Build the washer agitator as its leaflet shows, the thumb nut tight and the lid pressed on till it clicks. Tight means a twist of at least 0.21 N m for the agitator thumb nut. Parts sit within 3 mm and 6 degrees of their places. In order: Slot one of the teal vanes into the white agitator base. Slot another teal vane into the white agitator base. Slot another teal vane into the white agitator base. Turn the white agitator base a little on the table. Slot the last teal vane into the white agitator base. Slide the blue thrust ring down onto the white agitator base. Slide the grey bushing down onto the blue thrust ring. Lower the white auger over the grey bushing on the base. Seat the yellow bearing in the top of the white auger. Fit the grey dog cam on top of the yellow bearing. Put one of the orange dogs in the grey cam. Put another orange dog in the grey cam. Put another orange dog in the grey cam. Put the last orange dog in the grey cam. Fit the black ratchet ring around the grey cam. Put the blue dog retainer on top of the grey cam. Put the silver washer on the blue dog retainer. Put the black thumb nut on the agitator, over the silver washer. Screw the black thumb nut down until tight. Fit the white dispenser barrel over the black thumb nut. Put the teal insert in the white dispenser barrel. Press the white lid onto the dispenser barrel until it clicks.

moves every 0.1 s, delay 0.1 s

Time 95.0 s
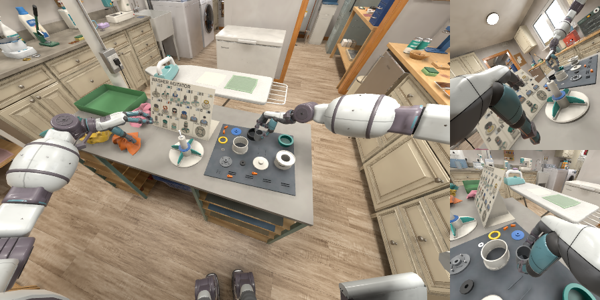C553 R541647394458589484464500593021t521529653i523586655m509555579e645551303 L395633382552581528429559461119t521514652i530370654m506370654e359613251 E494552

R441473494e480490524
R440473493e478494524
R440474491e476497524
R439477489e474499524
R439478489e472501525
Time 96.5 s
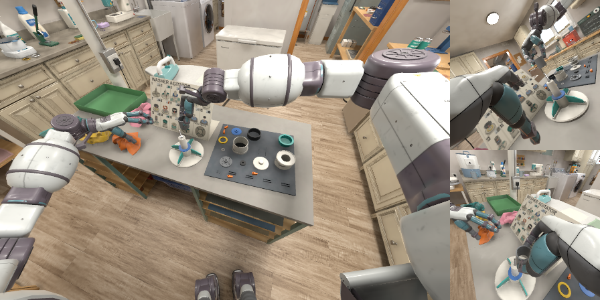C553 R448613381458589483464500593021t521529653i523586655m509555579e592547340 L395633382552581528429559461119t521514652i530370654m506370654e359613251 E494552

R491511499e491509502
R498508500e498507500
R501504500e501503499
Re501502500
Rt503518496m500501500
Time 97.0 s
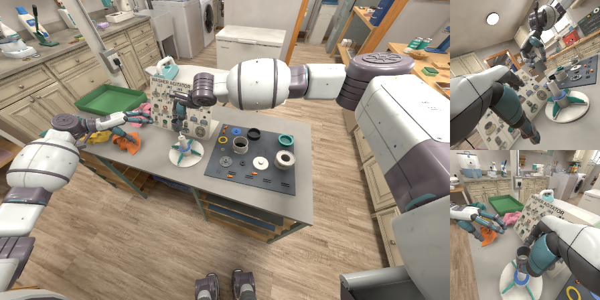C553 R444617380458589483464500593021t521529653i523586655m509555579e590550341 L395633382552581528429559461119t521514652i530370654m506370654e359614251 E494552

hold
hold
R500500500
hold
hold
R500504499501501500500
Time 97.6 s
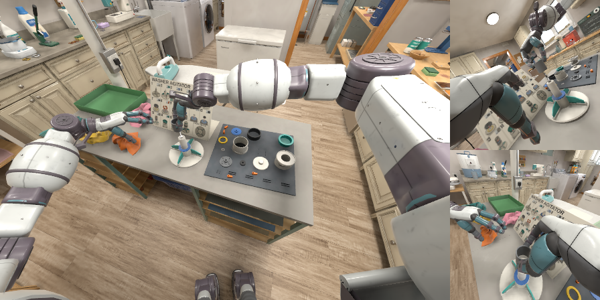C553 R444616380458589484464500593022t522529653i523586655m509556579e590550341 L395633382552581528429559461119t521514652i530370654m506370654e359613251 E494552

R501508498502501500500
R501516498
R501521499e499512499
R500526500e498514499
R500524501e498515499
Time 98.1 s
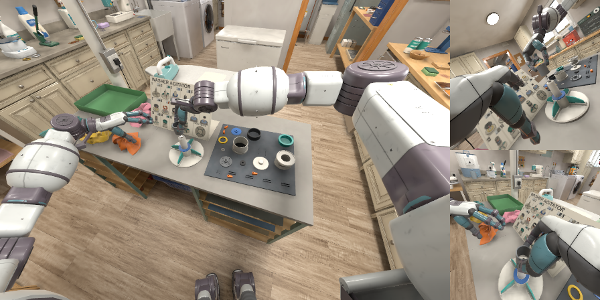C553 R445624380458590485465499593022t522529653i523586655m509556579e589555340 L395633382552581528429559461119t521514652i530370654m506370654e359613251 E494552

R500520500e498513498
R500514499e499509499
R500510500e499506499
R501514499e499509499
R500518500e498512498
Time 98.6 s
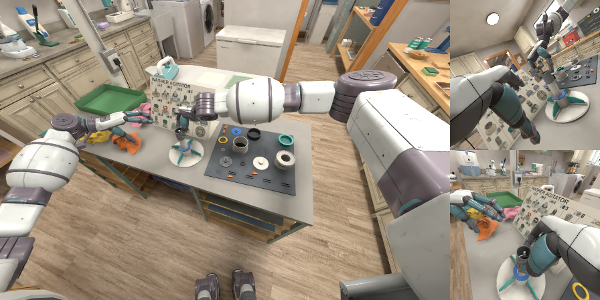C553 R445633380458589486465498593022t522529653i524587655m509556579e589561340 L395633382552581528429559461119t521514652i530370654m506370654e359613251 E494552

R500526500e497516498
R500529499e497518497
R500528499e497518497
R500522499e497515497
R500518499e497512498
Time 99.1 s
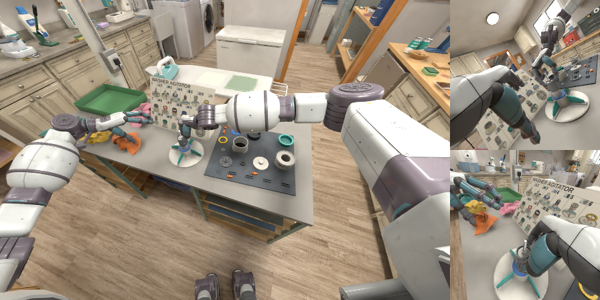C553 R445646380458590485465499593022t522529653i523587655m509556579e587569338 L395633382552581528429559461119t521514652i530370654m506370654e359613251 E494552

R499511499e498507498
R500508499e499505499
R500504499e500503499
Re500502500
hold
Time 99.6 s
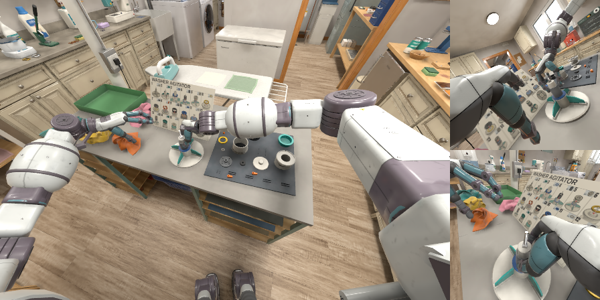C553 R445650380458589485465498593021t522529653i523587655m509556579e586571338 L395633382552581528429559461119t521514652i530370654m506370654e359613251 E494552

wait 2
Rt501512498i501486497
Rt500504499i500495499
R500500500t500499500i500501500
hold
R500500500t500499500
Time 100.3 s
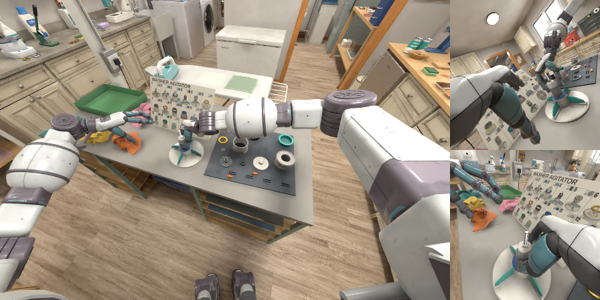C553 R445650380458589485465498593025t522527653i523589655m509556579e587571338 L395633382552581528429559461119t521514652i530370654m506370654e359613251 E494552

Rt500499500i500501500
Rt500497500i500502500
Rt500493500i499507500m500499504
Rt500492500i499507499m500500507
Rt500495500m500500507
Ri499501500m500500508
Rt499500500m500499506
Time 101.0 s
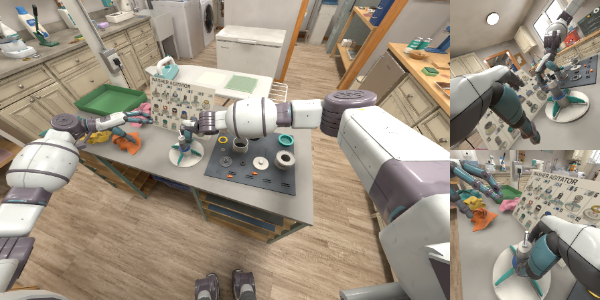C553 R445650380458589485465498593035t522520653i522597654m509555587e587571338 L395633382552581528429559461119t521514652i530370654m506370654e359613251 E494552

Rm500499505
Rm500500503
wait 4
R500499500
R500493500
R500486500
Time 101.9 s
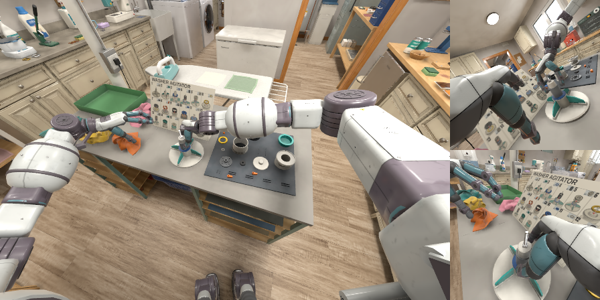C553 R445650380458589485465498593035t521520653i521596655m509555592e587571338 L395633382552581528429559461119t521514652i530370654m506370654e359613251 E494552

R500475500e503484503
R500468499e504478504
R499470499e503480503
R500480500e502487502
R500490500500500500500e501494501
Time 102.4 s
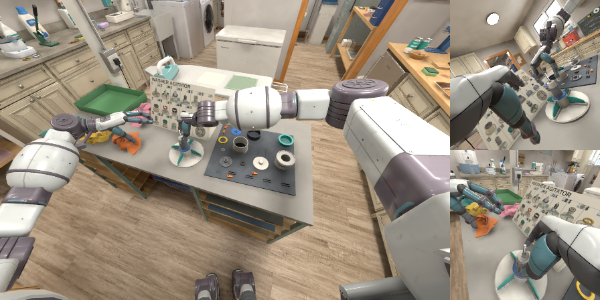C553 R445637380458589486465498594035t521520653i521596655m509555592e588563340 L395633382552581528429559461119t521514652i530370654m506370654e359614251 E494552

hold
hold
hold
hold
Rt500496501i501505501m499500506
Rt500486502i504516502m499501525
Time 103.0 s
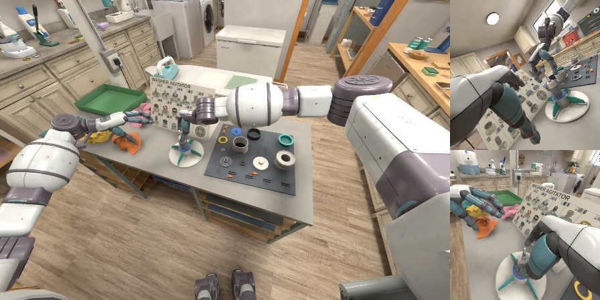C553 R445635380458589486465498594036t521519653i521597655m509554594e589562340 L395633382552581528429559461119t521514652i530370654m506370654e359613251 E494552

Rt500476501i507525500m498527550
Rt501474499i510525498m500566554
Rt501480497i507515498m501564535
Ri505509498m503544510
Rm502522500
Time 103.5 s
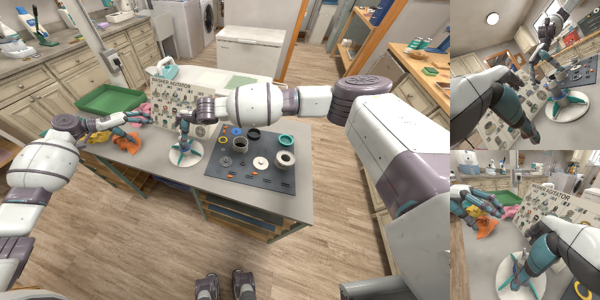C553 R445635380458589486465498594115t522488652i532628654m508619655e589562340 L395633382552581528429559461119t521514652i530370654m506370654e359613251 E494552

hold
hold
R503500499
R508500499500501499500m500500499
R519499497501501498500m500499500
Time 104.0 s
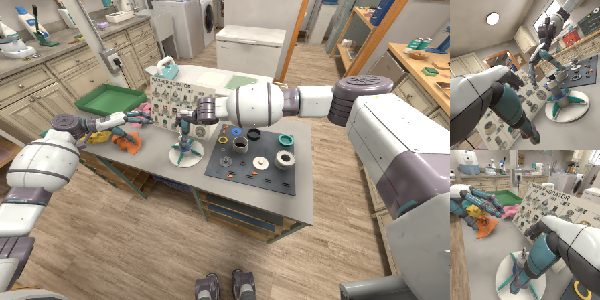C553 R446635380458590486465498594119t522487652i533629654m509630655e590562339 L395633382552581528429559461119t521514652i530370654m506370654e359613251 E494552

R530498495501502497500t500501500i501500500e524493493
R543498492501502496500m500499500e533489489
R552497490501503495500m500499500e541488485
R560497489502503494500m500499500e546487480
R563498488502503493500t500501501i499500500m500498500e547486477
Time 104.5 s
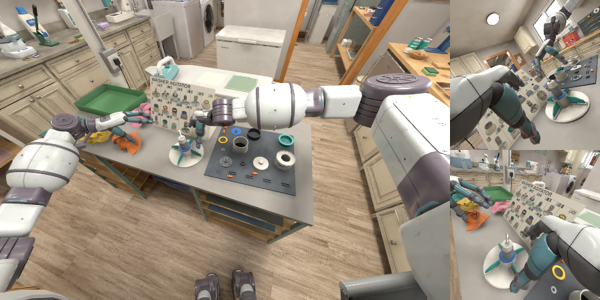C553 R470634376464593491470498595119t522488652i534627655m509629655e608557332 L395633382552581528429559461119t521514652i530370654m506370654e359613251 E494552

R565497489501503493500i499500500e547485473
R565498489501503493500t500502501i500499500m500498500e546485471
R565498489501503493500e545485468
R565498488500504493500t500502501m500499500e543486466
R565497489500504492500m500499500e542486463
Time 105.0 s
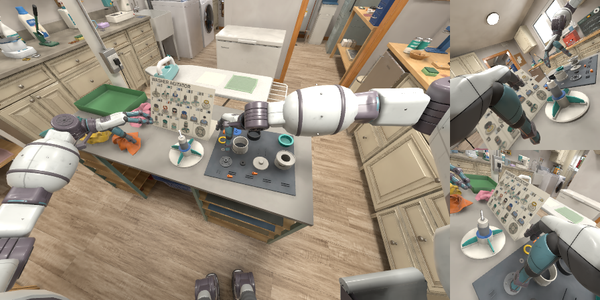C553 R504633370474597496476498597116t522490653i534626655m509627655e633550315 L395633382552581529429559461119t521514652i530370654m506370654e359613251 E494552

R565498488500503492500i500499500m500498500e540488461
R565497489501503493500t500503501e539488457
R565498489501504493500t499501500e537490455
R565497489500504492500t499502500i500499500m500499500e534491453
R565498489500503492500t500506501i500497501m500497500e532492451
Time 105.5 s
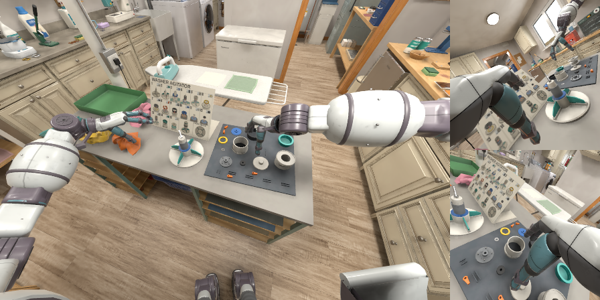C553 R539632364487599499482499598112t521492653i534625655m509625654e653545292 L395633382552581528429559461119t521514652i530370654m506370654e359613251 E494552

R565498490500503493500t500501500i500498500m500498500e529493449
R564500489500504493500t500502501m500498500e526496449
R557503490500504493500t500496499i500501499e521497455
R548511492500503494500t500498500i500501500
R534517495500502496500t500503501i500497501m500496501
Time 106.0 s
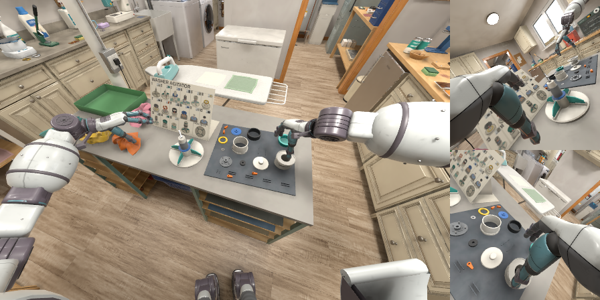C553 R570633359498600500488499599109t521493654i534623655m509622654e665544268 L395633382552581529429559461119t521514652i530370654m506370654e359613251 E494552

R520521497t500499500i500499500m500501500
R508517499t500501500m500499500
R503511500500501499500t500504501i500499500m500498500
R500505501t500511502i500496501m500494500
Rt500511502i500495501
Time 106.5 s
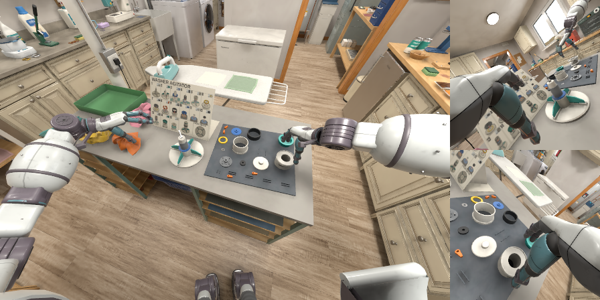C553 R576640358500600500490500599101t521498655i533620655m509618655e666545265 L395633382552581528429559461119t521514652i530370654m506370654e359613251 E494552

R500500500t500506501m500498500
Rt500491498i500504499m500506500
Rt500489497
hold
hold
